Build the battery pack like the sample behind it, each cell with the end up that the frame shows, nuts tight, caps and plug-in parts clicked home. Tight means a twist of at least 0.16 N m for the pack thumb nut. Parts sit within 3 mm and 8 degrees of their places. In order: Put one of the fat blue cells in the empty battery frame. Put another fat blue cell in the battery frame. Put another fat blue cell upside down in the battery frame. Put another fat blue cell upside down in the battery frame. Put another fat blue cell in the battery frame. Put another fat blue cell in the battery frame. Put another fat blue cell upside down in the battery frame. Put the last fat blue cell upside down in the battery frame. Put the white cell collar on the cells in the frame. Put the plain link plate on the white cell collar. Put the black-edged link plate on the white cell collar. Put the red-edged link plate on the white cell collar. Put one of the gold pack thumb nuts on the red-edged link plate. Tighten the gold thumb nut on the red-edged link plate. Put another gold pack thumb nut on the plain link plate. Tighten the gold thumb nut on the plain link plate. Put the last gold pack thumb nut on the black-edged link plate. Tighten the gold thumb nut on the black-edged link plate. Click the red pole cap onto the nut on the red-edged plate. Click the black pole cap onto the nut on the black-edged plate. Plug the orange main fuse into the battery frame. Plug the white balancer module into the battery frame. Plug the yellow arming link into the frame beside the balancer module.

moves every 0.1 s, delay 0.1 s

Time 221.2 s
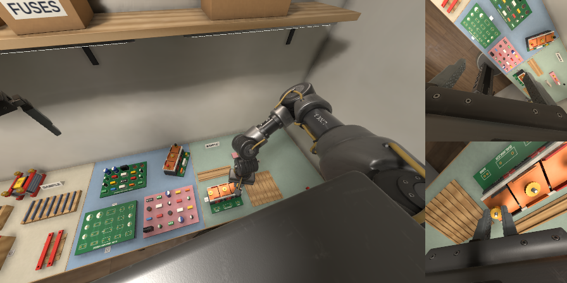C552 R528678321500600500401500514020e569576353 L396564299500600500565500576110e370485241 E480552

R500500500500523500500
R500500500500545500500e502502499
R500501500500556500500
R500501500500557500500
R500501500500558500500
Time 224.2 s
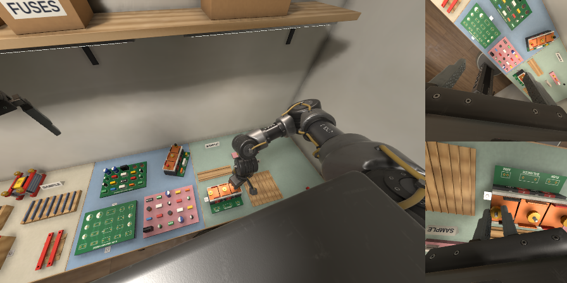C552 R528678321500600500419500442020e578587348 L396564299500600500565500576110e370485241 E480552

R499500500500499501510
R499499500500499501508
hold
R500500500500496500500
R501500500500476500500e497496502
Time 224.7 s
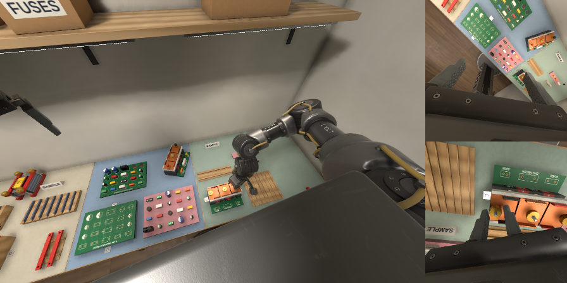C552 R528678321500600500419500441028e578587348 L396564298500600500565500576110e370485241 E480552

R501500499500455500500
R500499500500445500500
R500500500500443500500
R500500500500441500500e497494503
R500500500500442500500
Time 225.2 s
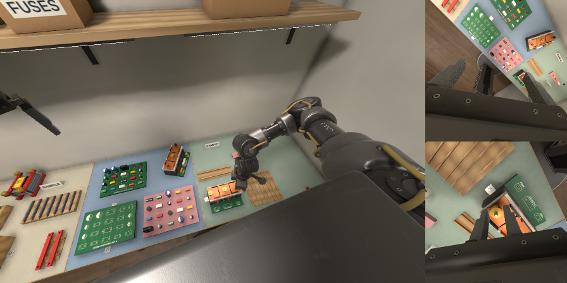C552 R528678321500600500491500400028e577585349 L396564299500600500565500576110e370484241 E480552

R500500500500442500500
R500500499500442500500
R500499500500442500500e496495503
R500500500500441500500
R500500500500442500500
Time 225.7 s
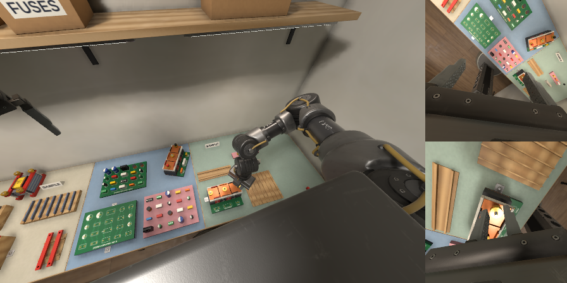C552 R528678321500600500582500443028e576583350 L396564298500600500565500576110e370484241 E480552

R500500500500442500500
R500500500500443501500e497494502
R500500500500442501500
R500499500500442500500
R500500499500441500500
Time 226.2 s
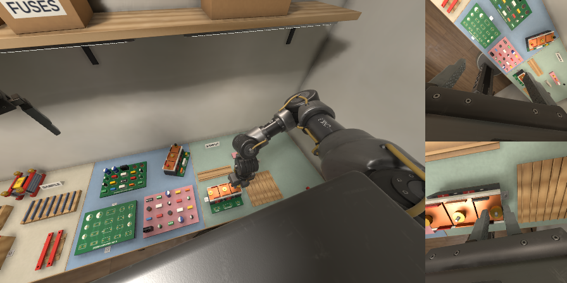C552 R528678321500600500590500543028e574580351 L396564299500600500565500576110e370484241 E480552

R500500500500442500500
R500500500500442500500e497496502
R500500500500442500500
R500500500500441500500e496494503
R500500500500441501500
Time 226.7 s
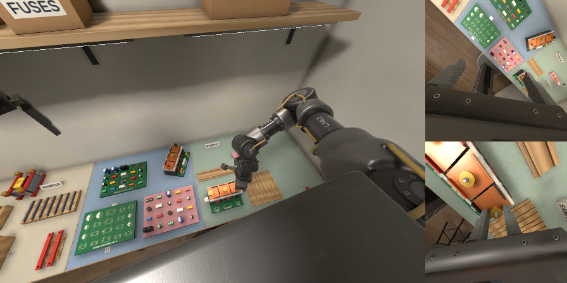C552 R528678321500600500507500600028e572579352 L396564299500600500565500576110e370484241 E480552

R500500500500442500500
R500500500500442500500
R500499500500442500500e496495502
R500500500500443500500
R500500500500445500472e496495502
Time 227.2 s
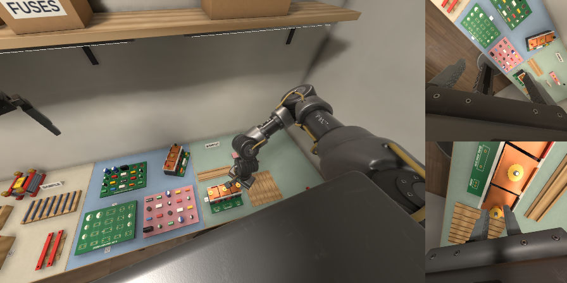C552 R528678321500600500416500555028e571577353 L396564298500600500565500576110e370485241 E480552

R500500500500465500500
R500501500500487500500
hold
R500501500500504500500
R500501500500524500500
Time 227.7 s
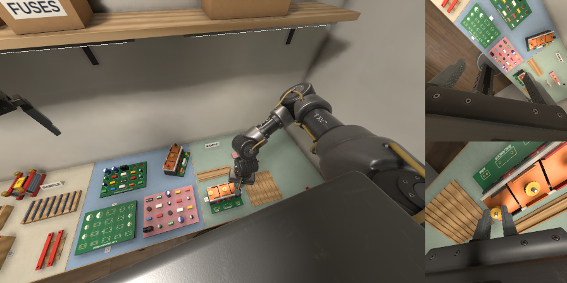C552 R528678321500600500401500516020e569576353 L396564299500600500565500576110e370485241 E480552

R500501500500546500500
R500501500500556500500e502503499
R500501500500559500500
R500501500500559500500
R500501500500560500500
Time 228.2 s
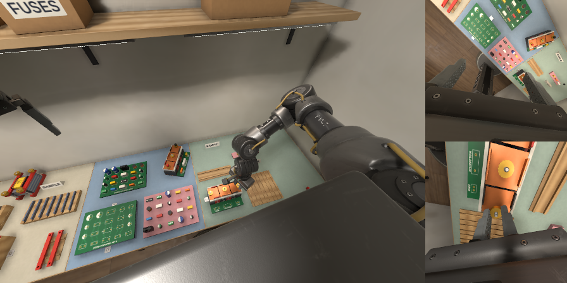C552 R528678321500600500446500584020e571577353 L396564299500600500565500576110e370485241 E480552

R500501500500559500500e504505498
R500501500500559500500
R500501500500559500500
R500501500500559500500e503504498
R500501500500559500500
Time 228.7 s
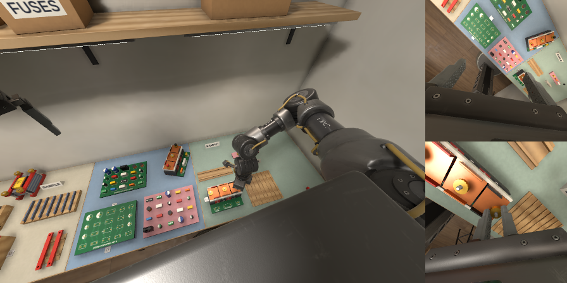C552 R528678321500600500547500588020e573580351 L396564299500600500565500576110e370485241 E480552

R500501499500559500500
R500501499500558500500
R500501499500559500500e502504498
R500501499500559500500
R500501499500558500500
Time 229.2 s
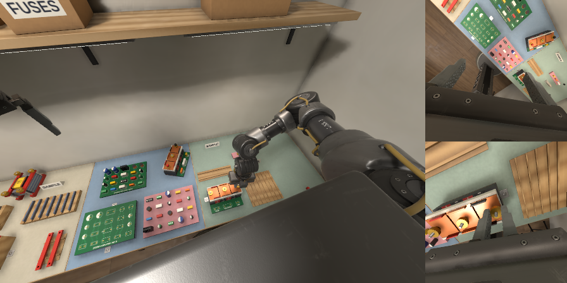C552 R528678321500600500600500502020e575582350 L396564299500600500565500576110e370485241 E480552

R500501499500559500500
R500501499500558500500e502503499
R500501499500559500500
R499502499500558500500
R499502499500559500500
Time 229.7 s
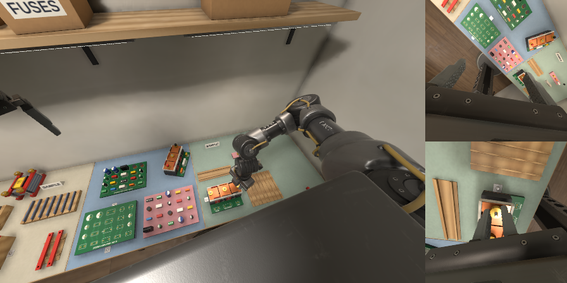C552 R528678321500600500551500414020e576583349 L396564298500600500565500576110e370485241 E480552

R499502499500559500500e502504499
R499502500500559500500
R499502500500559500500
R499502500500559500500
R499502500500554501500e503503498
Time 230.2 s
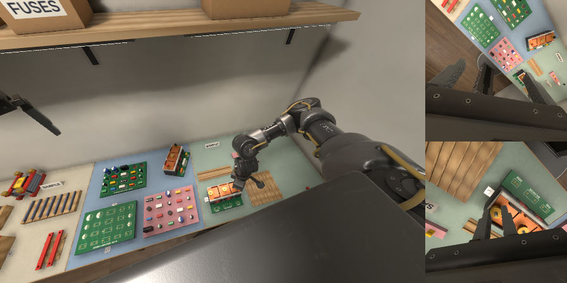C552 R528678321500600500450500414020e577586349 L396564299500600500565500576110e370485241 E480552

R499502500500535501500
R500502500500514500500
hold
hold
R500500500500500500510
R500500500500500500508
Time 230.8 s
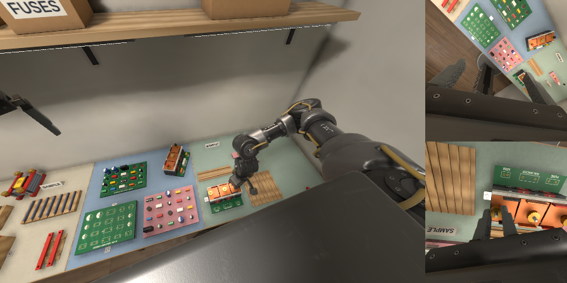C552 R528678321500600500419500442020e578586348 L396564299500600500565500576110e370485241 E480552

hold
R499499500500496500500
R500499500500476500500
R500500500500454500500
R500500500500444500500
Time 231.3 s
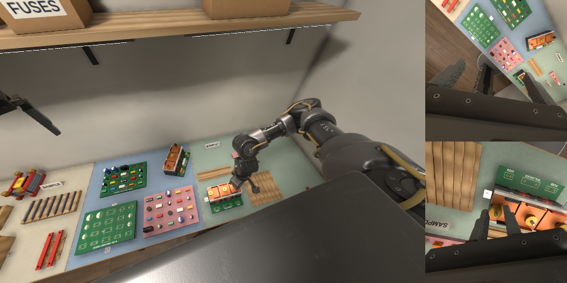C552 R528678321500600500434500425028e578586348 L396564299500600500565500576110e370485241 E480552

R500500500500441500500e498495503
R500500500500442500500
R500500500500441500500
R500500499500441500500
R500500499500441500500e497495503
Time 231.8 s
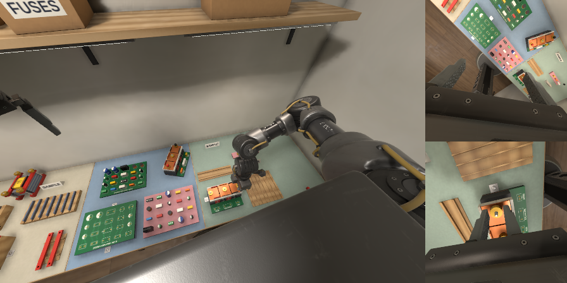C552 R528678321500600500534500406028e577585349 L396564299500600500565500576110e370485241 E480552

R500500500500441500500
R500500500500442500500
R500500500500442500500
R500500500500441500500e497496502
R501500500500440500500
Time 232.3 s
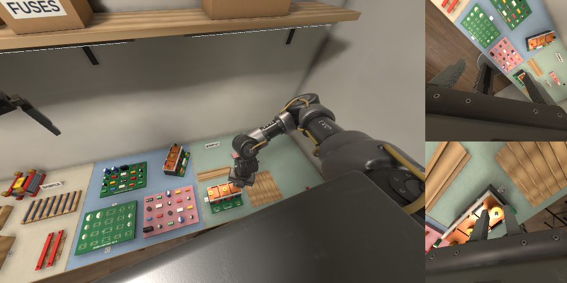C552 R528678321500600500599500484028e575583350 L396564299500600500565500576110e370485241 E480552

R500499500500441500500
R500499500500442500500e497494503
R500500500500442500500
R500500500500441500500
R500500500500441500500e497496502
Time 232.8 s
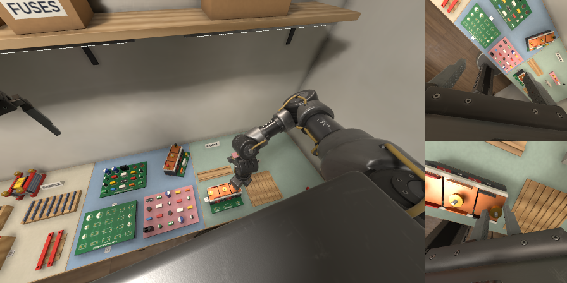C552 R528678321500600500561500579028e574580351 L396564299500600500565500576110e370485241 E480552

R500500500500441501500
R500500500500441500500
R500500499500442500500e496496502
R500500499500445500472
R500501500500464500500
